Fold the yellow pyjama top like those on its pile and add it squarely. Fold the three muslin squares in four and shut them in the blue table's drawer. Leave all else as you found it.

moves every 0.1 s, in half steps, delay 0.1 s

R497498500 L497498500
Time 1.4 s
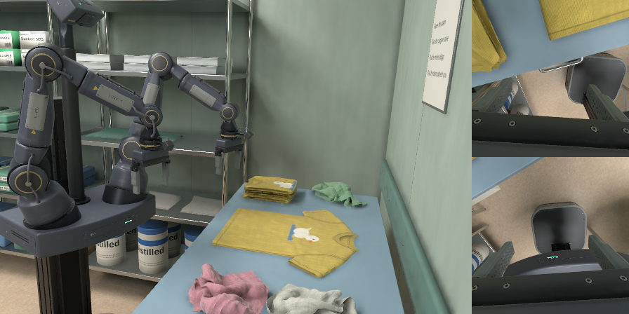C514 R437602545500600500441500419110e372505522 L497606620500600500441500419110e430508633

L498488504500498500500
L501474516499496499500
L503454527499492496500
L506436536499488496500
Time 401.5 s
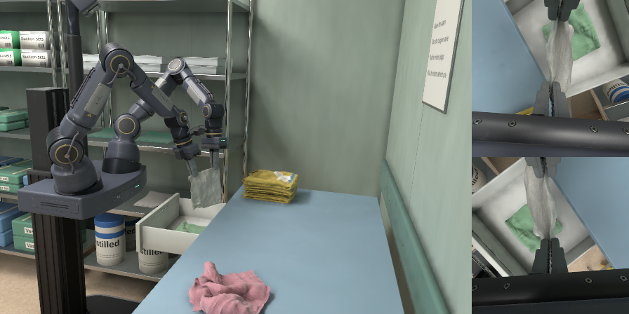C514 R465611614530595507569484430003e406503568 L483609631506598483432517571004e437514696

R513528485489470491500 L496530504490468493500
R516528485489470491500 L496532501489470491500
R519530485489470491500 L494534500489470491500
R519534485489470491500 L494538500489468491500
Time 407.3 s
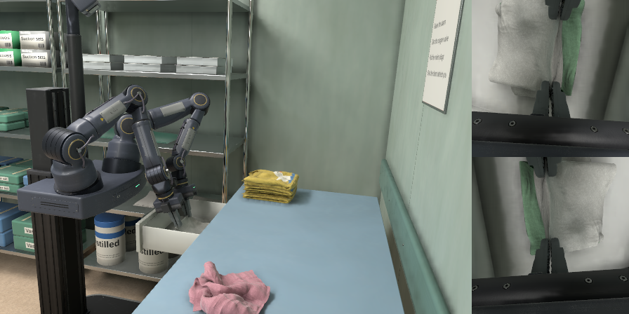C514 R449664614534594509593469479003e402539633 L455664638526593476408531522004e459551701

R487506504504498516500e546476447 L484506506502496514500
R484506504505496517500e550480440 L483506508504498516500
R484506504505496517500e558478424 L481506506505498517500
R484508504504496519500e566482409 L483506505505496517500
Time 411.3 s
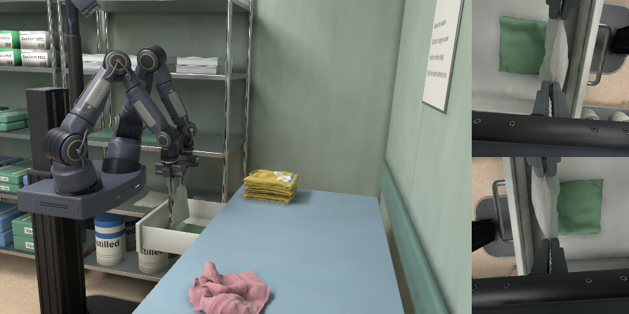C514 R443629616504598518597500477003e393509610 L449629640495599483403499523004e419501639

hold
hold
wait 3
R491506502 L493504501501500499500
R487512504 L486510502
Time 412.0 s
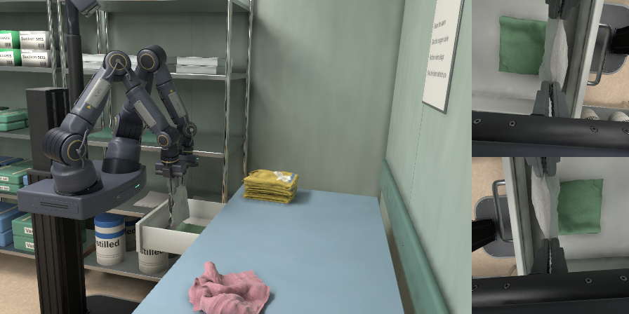C514 R443629616504598518597500477003e393509610 L449629640496599483403500523004e419501639

R486520502 L483518502501502499500
R487528501 L487526501
R494532500501500504500 L496532498501500504500
R504530499502500509500 L504530499501500507500
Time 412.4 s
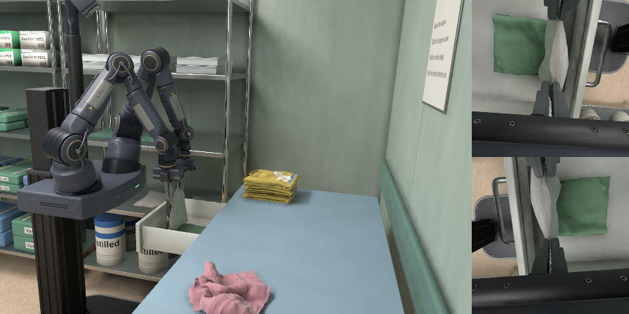C514 R440634616503598518597501477003e395510611 L447634640496599484403500524004e423502640

R514526495502500509500 L514526495502500509500
R520520492502500509500 L520520492502500509500
R524518491504500507500 L524518491501500507500
R527518491503500506500 L527516491503500506500
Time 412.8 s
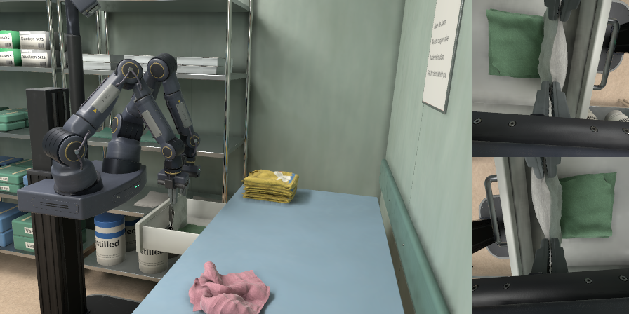C514 R444640615497598519597508477003e403515611 L450640639489598486403493524004e430509635

R527516491501500504500 L527516491503500506500
R526516490501500504500 L526516493501500504500
R526516493 L526518493
R526518493 L526518493
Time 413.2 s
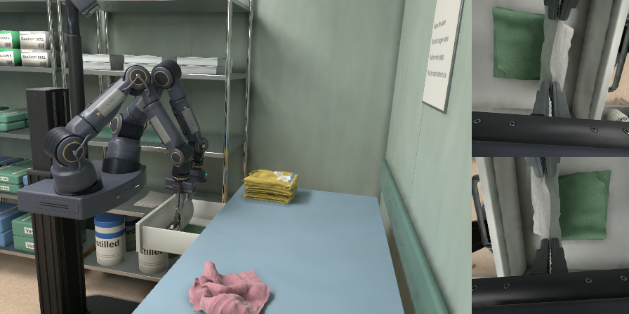C514 R450644613493598521597512477003e411521610 L457644638485598487404489524004e435515630

R524518491 L524518491
R524520491 L524518491
R526520493500500497500 L524518491e524518508
R523520492499500496500 L523520492499500496500
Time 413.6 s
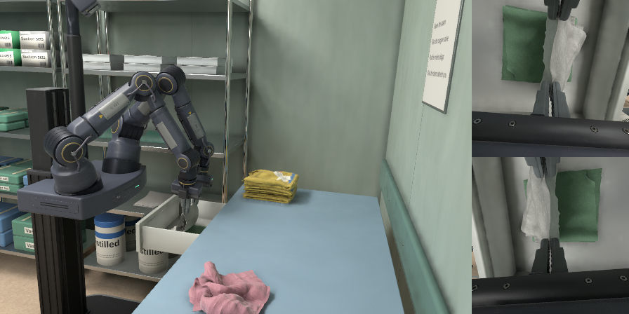C514 R456649612493598521597512477003e416526610 L463648636485598487404489524004e439520628

R523520492497500494500 L524520494499498493500
R523520492498500491500 L524520494498500491500
R523520492498500491500 L524520491496500490500
R523522492498500491500 L523522492496500490500
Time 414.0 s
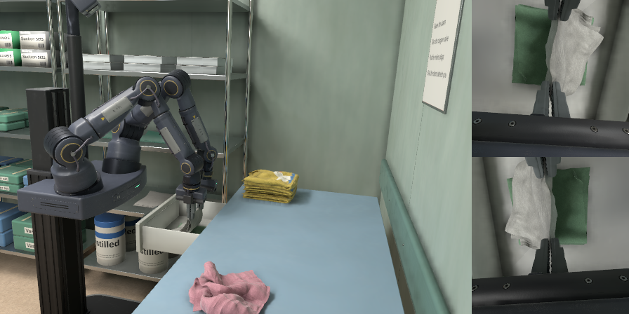C514 R462653610498598519597507477003e420530609 L468653635490598486403494524004e444524630

R523522492498500489500 L521522494498500489500
R523522492496500487500 L521522494498500489500
R520522492496500487500 L523522492498500489500
R520522492498502489500 L521520494498500489500
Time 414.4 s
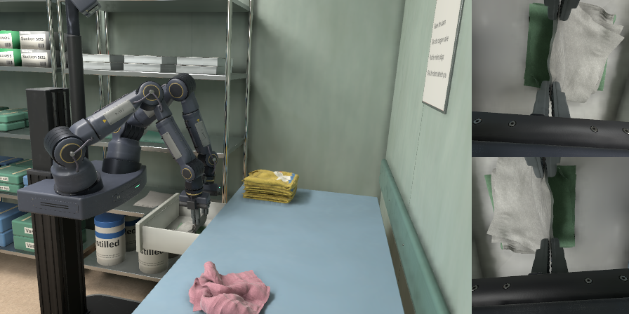C514 R467658609506598517597498477003e422534609 L474659633498599484403502524004e448527633

R517518492496500490500 L517516495498500489500
R510512496498500491500 L510512496498500491500
R504506499499500496500 L504506499
hold
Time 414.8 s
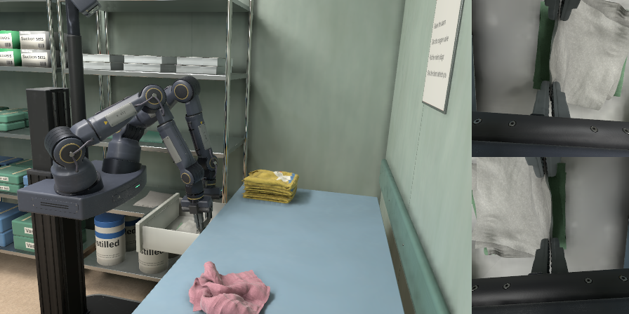C514 R471662608512598515597491477003e425537608 L477662632505598482403509524004e452529638

hold
hold
R500498497500498497500 L497500497499496499500
R504500496499494496500 L497504497497494497500
R507502496497490494500 L499508496495492494500
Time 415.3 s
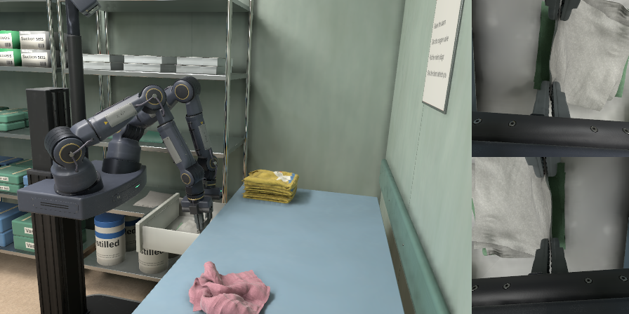C514 R471662608513598515597491477003e425537608 L477662632505598482403509523004e453529639

R509506495495488491500 L499510496495490491500
R512506495495488491500e510502485 L497514497496488493500e538520612
R510506496496490490500e512502483 L499510499496490493500e538536644
R512506495496490490500e510504485 L501508499496490490500e530550650
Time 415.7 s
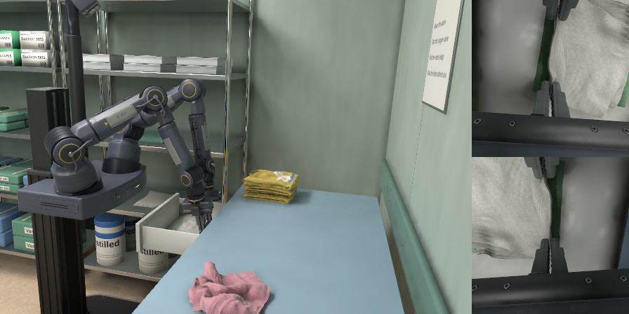C514 R473664607517598513598485486003e426537606 L477665631511597479402514515004e458531655

R509506495496488490500 L500506500496488490500e519560632
R509504495496490493500 L506502495496490490500e509550590
R504504496497494494500 L503500494496494493500e504532548
L500500497
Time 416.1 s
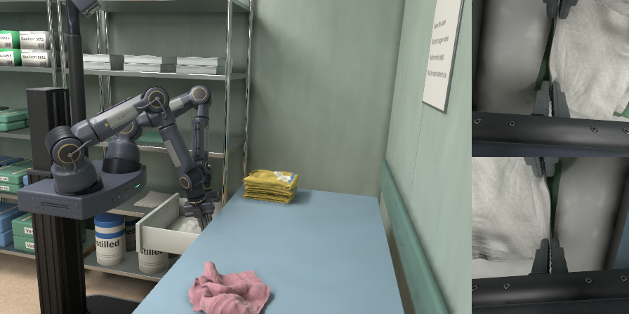C514 R476665606522597512597478494003e428538603 L478667631520596478403522507004e462542682

L499500499499498499500
hold
hold
R499498499500500500519 L497498500500500500518
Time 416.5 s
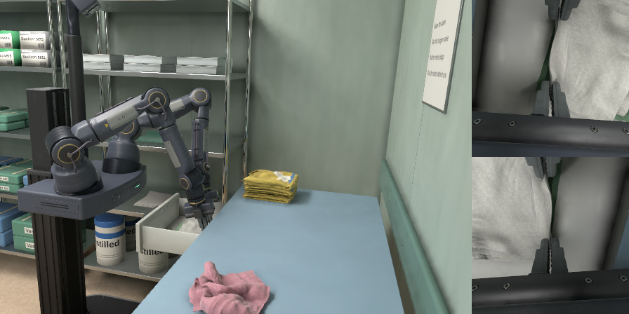C514 R476665606524596512597477495003e429538602 L479667631522595477403523505004e463544685

hold
hold
hold
hold
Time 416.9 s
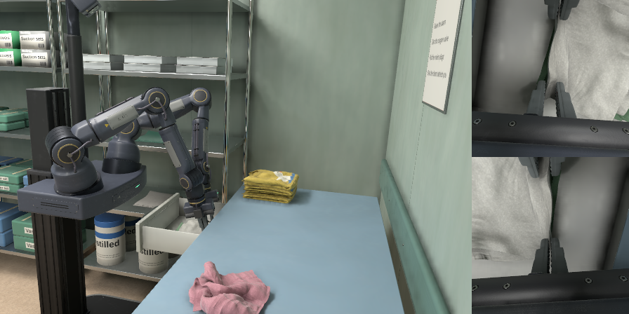C514 R476665606523596512597477495004e429538602 L479667631522595477403523505022e463544685

hold
hold
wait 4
R497490500499500499500 L499490499
R496480501 L496480498501502499500
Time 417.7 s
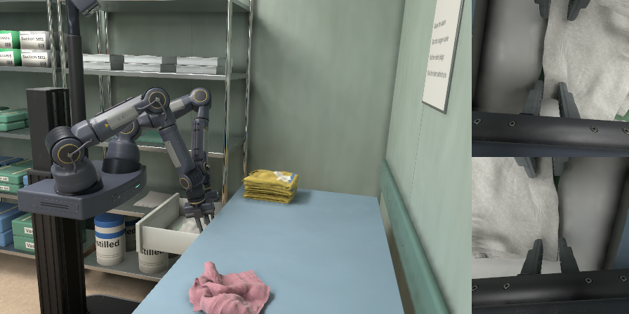C514 R476665606523596512597477495022e429538602 L479667631522595477403523505022e463544685

R490470501500502497500 L493468501500504497500
R487462501500504497500 L490460501500504497500
R486460502501504499500 L489458502501504499500
R483462505501504501500 L486460502503504500500
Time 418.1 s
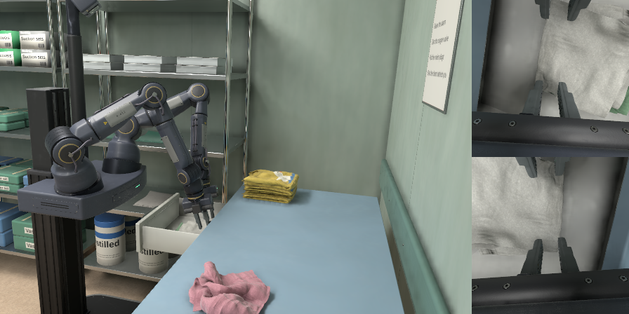C514 R475660606525596511597475494022e425533603 L478661631522595477403525507022e460538685

R477464505501506501500 L484462504501506501500
R476462506501506501500 L480462505503506503500
R473466506503506503500 L477464505503506503500
R469466507503506503500 L474466505503506503500
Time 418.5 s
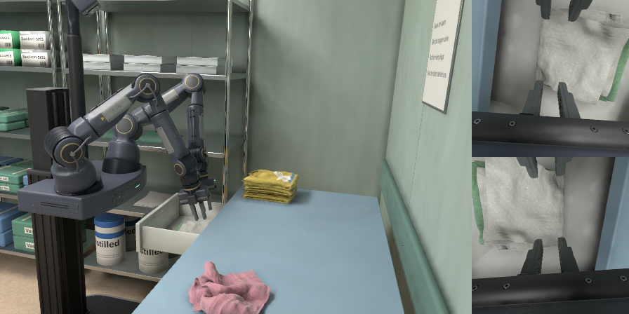C514 R471652608525596511597476490022e419526606 L475652632520595477403523512022e454527681

R467468509503506503500 L470468509503506503500
R466470510503506503500 L470468509501506501500
R470476509 L471474507501504501500
R476484506501502501500 L479482506501504501500e483480497
